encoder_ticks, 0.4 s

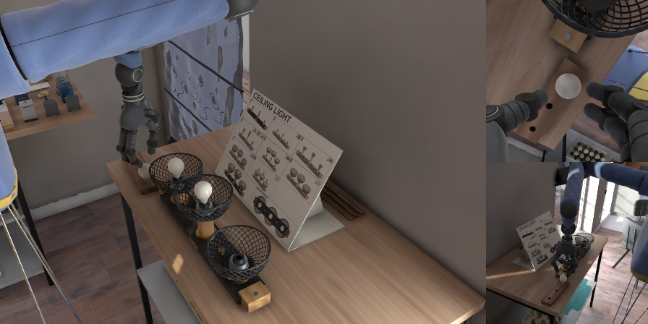R joints 100 7 -115 121 -65 -4 -7, 518 95 121, 0 0 -100, -89 -46 -1, 48, tips 0 -36 177, 15 34 178, -15 34 178. Torso joints 830. Base. Camera 178 -1085 877, 42 72 -55, 86 -51 -2
3181,2131,741,3421,1309,2003,1969,48,0,-36,177,15,34,178,-15,34,178,830,0,0,2048

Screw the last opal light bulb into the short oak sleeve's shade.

3147,2125,716,3400,1322,1969,1952,48,0,-36,177,15,34,178,-15,34,178,830,0,0,2048
